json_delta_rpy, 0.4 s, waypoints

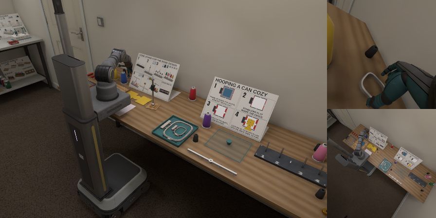R 604 354 810, 0 0 -100, 86 50 0, 43, tips 12 1 104, 12 77 105, 5 37 62. Base. Camera -736 -1081 1706, 66 51 -55, 62 -79 2

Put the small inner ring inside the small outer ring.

{"arm": {"position": {"x": -0.1, "y": -0.3, "z": -15.3}, "rotation": {"roll": 0.0, "pitch": -0.1, "yaw": 0.0}, "thumb": {"thumb_x": 0.0, "thumb_y": -0.1, "thumb_z": 0.0}, "index": {"index_x": 0.0, "index_y": 0.2, "index_z": 0.0}, "middle": {"middle_x": -0.1, "middle_y": -0.6, "middle_z": -0.6}}}
